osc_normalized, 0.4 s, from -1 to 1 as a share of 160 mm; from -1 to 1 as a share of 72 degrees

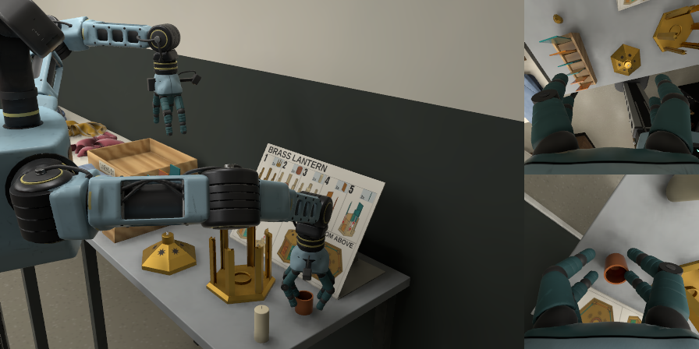R 564 -188 51, 0 3 -100, -83 56 1, 41, tips 19 -29 131, 19 29 131, -19 27 130, -19 -29 131. L 393 265 361, 0 0 -100, 0 -100 0, 112, tips 19 66 131, 19 -66 131, -19 -66 131, -19 66 131. Base. Camera 61 -1004 704, 40 84 -35, 90 -43 1

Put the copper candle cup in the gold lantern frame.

[0.027, 0.079, 0.166, 0.000, 0.000, 0.000, 0.25, 0.000, 0.000, 0.000, 0.000, 0.000, 0.000, 0.000, 0.012, 0.005, 0.000, 0.000, 0.000, 0.011, -0.004, -0.003, 0.000, 0.002, 0.000, -1.00, 0.000, 0.000, 0.000, 0.000, 0.000, 0.000, 0.000, 0.000, 0.000, 0.000, 0.000, 0.000, 0.000, 0.000, 0.000]
